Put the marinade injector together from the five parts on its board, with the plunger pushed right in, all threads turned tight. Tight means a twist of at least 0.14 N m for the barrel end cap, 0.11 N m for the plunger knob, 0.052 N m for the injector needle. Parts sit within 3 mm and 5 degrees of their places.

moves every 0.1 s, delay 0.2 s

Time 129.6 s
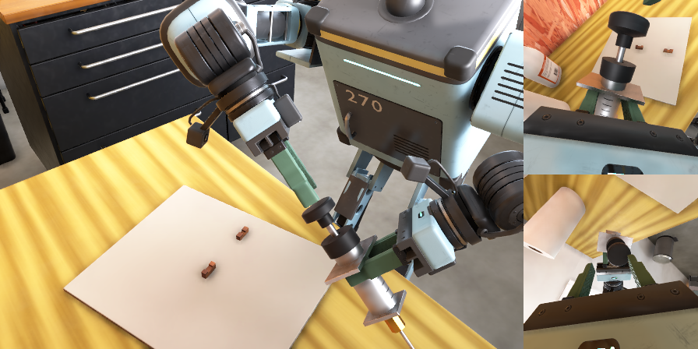C540 R514600360554572456507547588060e481583458 L530625350424564499534541585038e648589360

R491480515 L493515535480529483500
R491479515 L493518536481531483500e462490498
R491480514 L493520535483533483500
R491480514 L494523535486533483500
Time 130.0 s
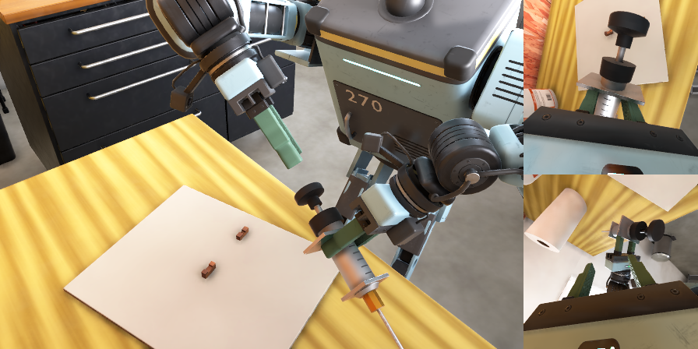C540 R510590367554572456507548588060e478578463 L527630364442581503572550549038e636581360

R491480514 L494525534489533484500
R492482512 L495526530491530486500
R494485510 L496525524494525489500e465515500
R497490507 L498524516497517493500e477531494
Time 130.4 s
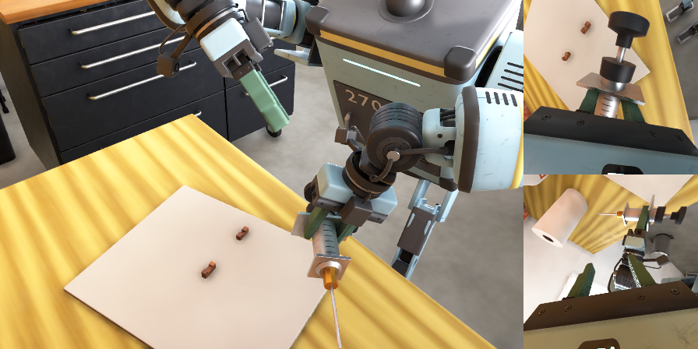C540 R506581373554572456507547588060e476574467 L524641379467594507594533496038e617578360

R499495503 L499524507499509497500e487536492
L500520502e495528495
R500501500 L501518501e498518497
L500513501500500500500e499512498
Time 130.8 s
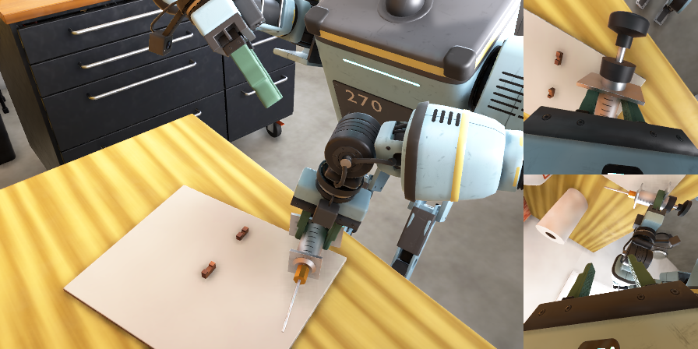C540 R504576376554572456507547588060e475572469 L522652387481598508592521468038e606589359

L499506500
L500504500
hold
hold
